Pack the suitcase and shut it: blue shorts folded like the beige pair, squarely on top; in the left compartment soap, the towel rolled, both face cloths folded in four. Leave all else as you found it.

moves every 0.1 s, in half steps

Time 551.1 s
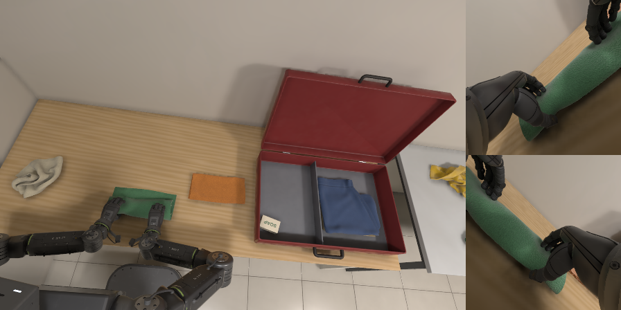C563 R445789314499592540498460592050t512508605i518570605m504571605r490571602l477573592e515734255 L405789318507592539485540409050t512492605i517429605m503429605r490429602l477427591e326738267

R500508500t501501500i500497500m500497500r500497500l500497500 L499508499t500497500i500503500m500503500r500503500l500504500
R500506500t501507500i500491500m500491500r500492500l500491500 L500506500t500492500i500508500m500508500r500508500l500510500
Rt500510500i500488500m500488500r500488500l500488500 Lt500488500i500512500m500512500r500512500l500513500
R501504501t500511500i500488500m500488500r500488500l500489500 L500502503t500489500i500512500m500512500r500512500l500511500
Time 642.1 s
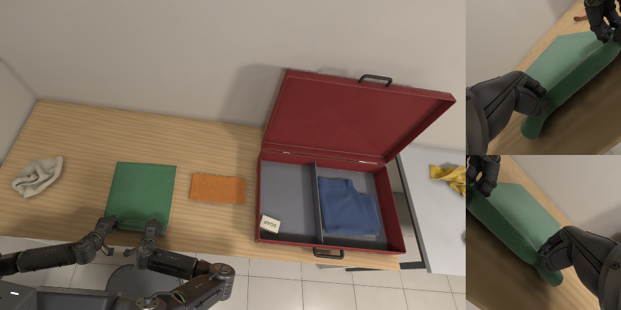C563 R443788298499599517497483599000t511535603i516547605m503547605r490542602l476543592e516736246 L403788301503599516484517403003t516466603i518449606m504451605r489456603l477455592e323742253

R502486531472500499500i500481492r500499500 L502486531472500504500
R501488534469500499500 L500490533470500506500
R503492535466500499500m501491496 L501492537467500506500
R503494535465500497500t505527485 L501494537466500504500
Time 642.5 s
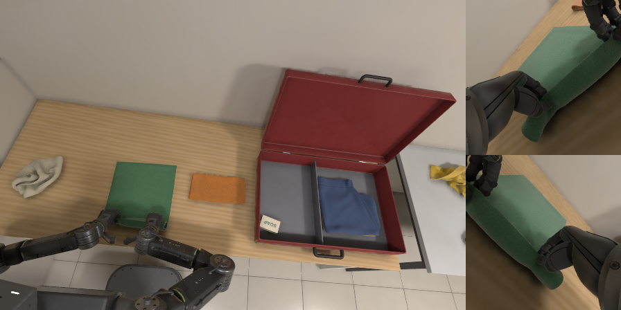C563 R444787303500600500497500600000t511535603i516547606m503547605r490541602l477543592e516733252 L403787306500600500483500401003t516466603i518450606m504451605r489456603l477455592e326741259

R503496538465500497500 L503496538464500506500e522482559
R501498537466500499500 L501498537466500504500e517466574
R501500537469500499500r500499500l500499500e482480549 L503500538470500506500e515460576
R501502537473500500500i500481491e484476550 L500502538474500505500e516462567
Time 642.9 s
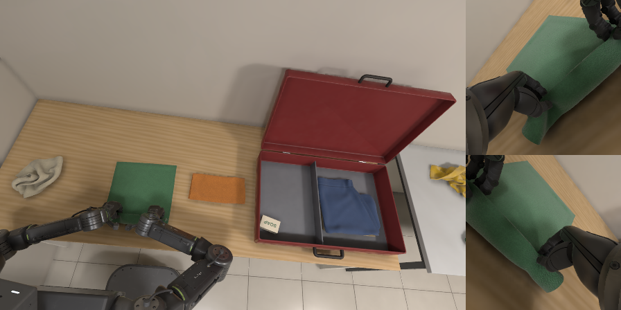C563 R444787309501598481498519598000t511535603i516547606m504547605r490541602l476543592e513731260 L404787311497598481483481403003t516466603i518450605m504451605r489456603l477455592e329737269

R501504537476500500500e484474547 L500504535477500505500e519468556
R501504534479500501500t505528485e484476545 L500504533479500503500e519474547
R502504528484500501500e486480538 L500504530483500502500e517478539
R502504526492500500500e489482529 L502504526e513480529
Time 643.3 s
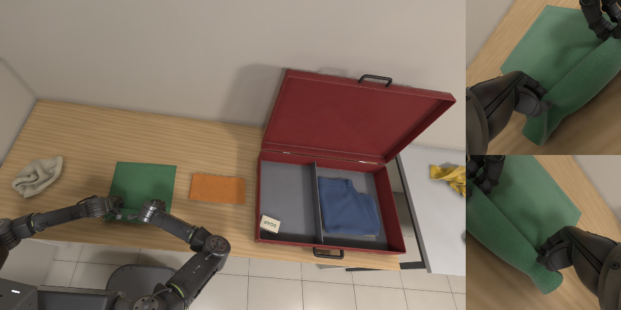C563 R444788314500595470498530595000t512536603i518547606m504547605r490540602l477542592e511727267 L404788316495595470484470406003t516466603i518450605m504452605r489456603l477455592e332732277

R501504521m500491496e492484524 L501506521e508482523
R501506518501500499500e495486518 L501504518503500500500t501473486m500509496e505482520
R501504513511500500500t503519490i499487494m500495497r499504500l500504500e501492507 L501504513511498498500t500481491i499512495m500505498r500498500l499497500e495482515
R501502510520500501500t501502498i499499498m500503499r499512501l499511501 L501502510521500497500t498497498i499502498m500498499r500494500l499492500e490482509
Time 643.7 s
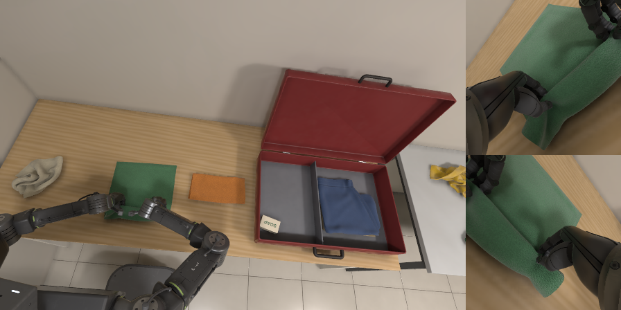C563 R444789317501596472498528596000t512536603i519547606m503547605r489542602l477544592e510725270 L404789320495596472484472405003t516467603i519450605m503451605r489455603l477454592e333729281

R500498506528500501500t500489501i499508499m500508500r500513500l500512500 L500500506526500495500t497509501i499495500m500493500r500489500l500489500e484490501
R500498503531500501500t500487501i499508499m500509500r501509500l500512499 L500498503530500494500t497511501i499495500m500493500r501492499l500493500
R499498501531500501500t501486502i499508500r501507499l501507499 L500498503530500494500t497511501i499495500m500494500r501493499l500494500
R500498503531500501500t500493501i500502500m500501500r500502500l500503499 L500498503531500496500t497507500i500498500m500498500
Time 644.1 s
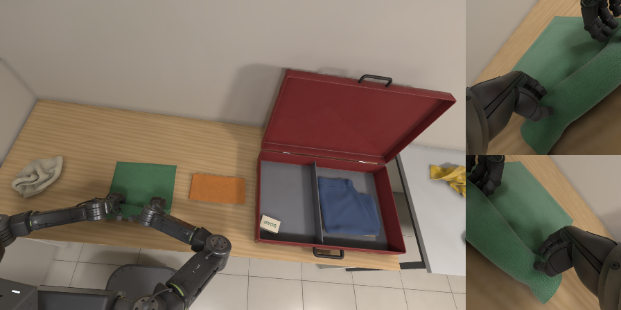C563 R444788319500599488497512599020t513523604i517556605m503556605r490554602l477557592e511726267 L404789321498599488483488402021t513478604i517444605m503444605r490445602l477444592e330728280

R500498503530500500500t500493500i500505500m500504500r500507500l500506500 L500498503528500496500t499507500i500494500m500495500r500493500l500493500
R500498503528500501500t500492500i500508500m500508500r500509500l500509500 L501498501527500497500t500508500i500492500m500493500r500491500l500491500
R500498503525500501500t500491500r500509500 L501498501524500497500t501506500i500493500m500493500
R500498503523500501500t500492500 L500498503524500497500l500495499
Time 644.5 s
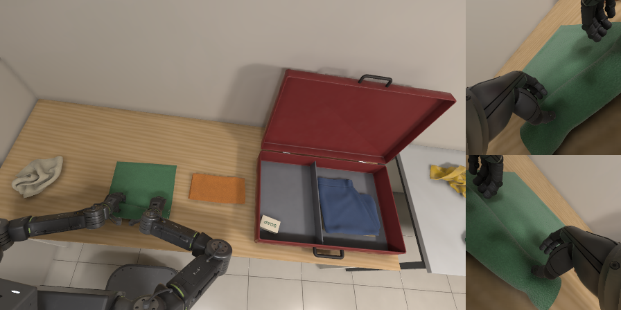C563 R445788320500600503498497600036t513515604i517563605m503563605r490563602l477565592e513728264 L405788323500600503483503401036t512485604i517437605m503437605r490437602l477435592e329730277

R500498503523500501500l500502500 L500496503523500495500
R499496501523500501500 L499496501523500495500
R500498500523500501500 L500496503523500495500
R501498501523500501500 L499498501521500497500
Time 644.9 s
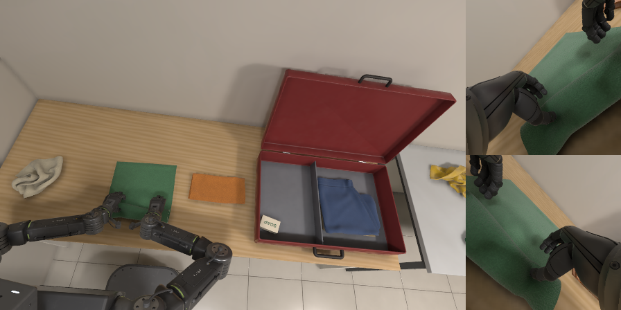C563 R444788321500599515497485599040t513511604i517564605m503564605r490564602l477566592e513730261 L405788324503599515483516403037t513486604i517436605m503436605r490436602l477434591e328732274

R501498501517500501500t500501500 L500498500516500496500
L500498500
Rt500502500 Lt500499500
Rt500503500
hold
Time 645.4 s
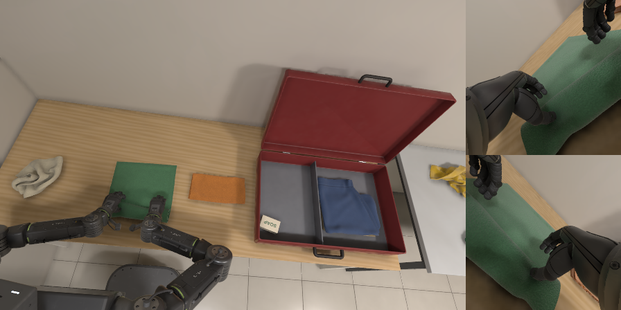C563 R445788322499598521498479598039t513512604i517564605m503564605r490564602l477566592e513731260 L405788324504598520484521404037t513486604i517436605m503436605r490436602l477434591e327733273

Rt500503500
Rt500503500
hold
Lt499499501
hold
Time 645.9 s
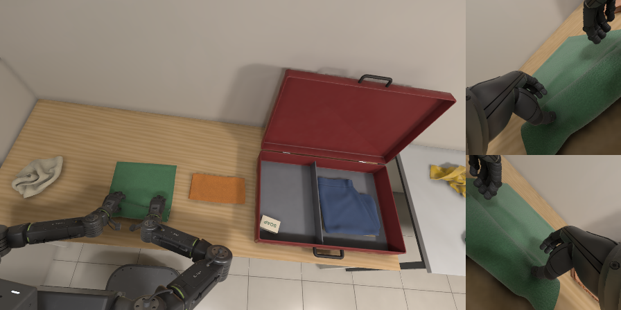C563 R445788322499598521498479598037t513515604i517564605m503564605r490564602l477566592e513731260 L405788324504598520484521404037t513486604i517436605m503436605r490436602l477434591e327733273

hold
hold
R500492497 L500492497501500501500e501494507
R499486496503500500500 L500486497503500500500t500500499
R500480494 L500480494
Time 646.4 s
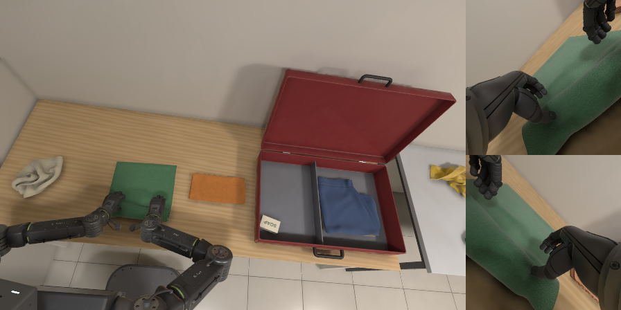C563 R445787321499598521498479598036t513515604i517564605m503564605r490564602l477566592e513731259 L405787324504598521484521404036t512485605i517436605m503436605r490436602l477434591e327732273

R499478493503500500500t500499500m500501500r500501500 L500478492504500499500t500501499i500499500r500499500
R499476487506500500500 L499476487507500499500t500501500
R498478480508500500500 L498478480510500499500
R498480474511500500500t500499500e509498489 L498480474510500499500
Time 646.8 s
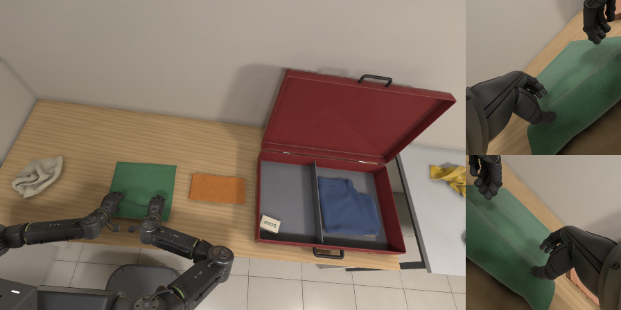C563 R444783320499597524497476597037t513515604i517564605m503565605r490565602l477566592e515730259 L405783323504597524484525404038t512486604i517435605m503436605r490435602l477434591e326732272

R498486469513500499500e509500486 L497486470510500499500
R499490466513500499500 L499492466511500498500
R497498462511500500500 L499496463511500498500
R497502459510500502500 L497502459510500499500
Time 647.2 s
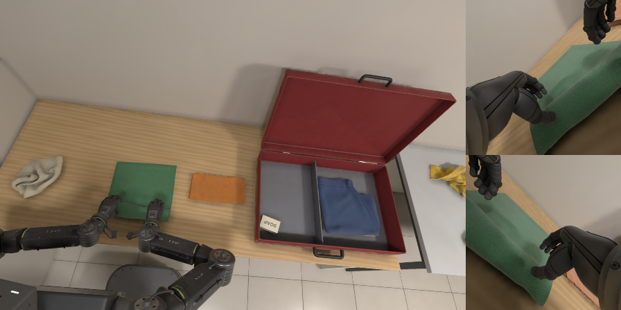C563 R444781315499595530498470595038t513514604i517564605m503565605r490565602l477566592e516731256 L404782318505595530484530406038t512486605i517435605m503436605r490435602l477434591e324733269

R497506459508500500500 L497506459510500499500
R498504469 L497506467
L499504482
hold
